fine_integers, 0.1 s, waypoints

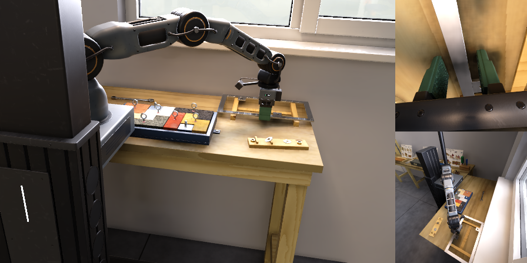R 443 -494 27, 0 0 -100, 100 0 0, 40. Base. Camera -794 -443 497, 90 14 -41, 17 -99 4
44257,-49418,2681,22237,22177,-32,4041,0,0,0

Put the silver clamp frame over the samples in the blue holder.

44254,-49385,2737,22231,22183,2,41,25,0,5
